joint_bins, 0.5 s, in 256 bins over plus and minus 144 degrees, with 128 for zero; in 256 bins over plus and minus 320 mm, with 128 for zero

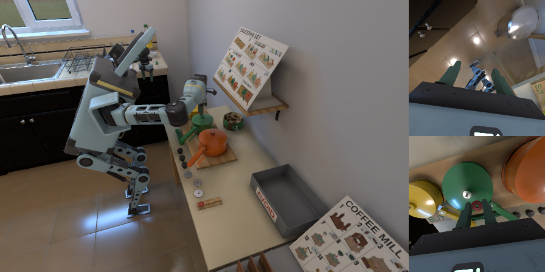R joints 131 35 -88 92 -83 97 59, 553 -178 916, -1 -1 -100, -3 -100 1, 25. L joints 125 99 -70 136 106 -106 -100, 300 424 935, -1 1 -100, 66 -75 -1, 70. Torso joints 313. Base. Camera 230 -1246 1602, 24 75 -62, 95 -31 -1

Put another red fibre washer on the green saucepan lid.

127 125 128 126 127 127 129 0 128 128 128 128 128 128 128 163 128 128 128 128
